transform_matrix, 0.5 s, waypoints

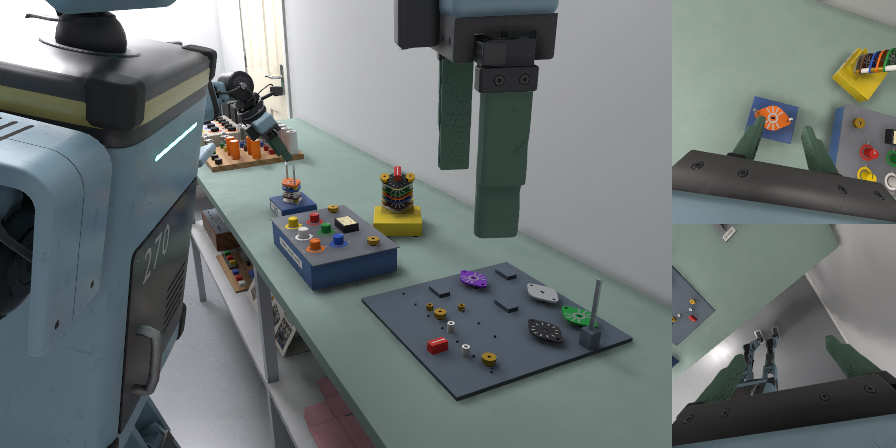R 397 -312 442, 0 0 -100, 0 -100 0, 110. L 149 772 176, 46 22 -86, 43 -90 0, 51. Base. Camera 325 -639 547, -3 93 -37, 100 2 -4
right matrix: 1.000 0.000 0.002 0.397 0.000 -1.000 0.000 -0.312 0.002 0.000 -1.000 0.442; gripper: 0.110
left matrix: 0.777 0.433 0.456 0.149 0.375 -0.901 0.216 0.772 0.505 0.003 -0.863 0.176; gripper: 0.051
base: 0.000 0.000 0.000

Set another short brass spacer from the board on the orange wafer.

right matrix: 1.000 0.000 0.000 0.397 0.000 -1.000 0.000 -0.312 0.000 0.000 -1.000 0.441
left matrix: 0.615 0.700 0.363 0.279 0.608 -0.714 0.348 0.616 0.503 0.007 -0.864 0.167; gripper: 0.025
